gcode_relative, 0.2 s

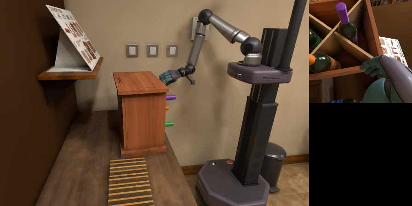R 556 -153 257, 79 -12 -60, 44 79 42, 88, tips 15 -5 124, 21 98 125, 4 98 125, -12 98 122, -28 99 105. Base. Camera 843 1122 631, -16 -92 -37, -99 17 2

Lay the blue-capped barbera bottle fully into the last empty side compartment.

G91 G1 X20.4 Y-23.8 Z4.3 A3.3 B4.8 C-5.1 S89.3
M100 (thumb) -0.1 -1.0 0.0
M100 (ring) -0.1 1.8 0.0
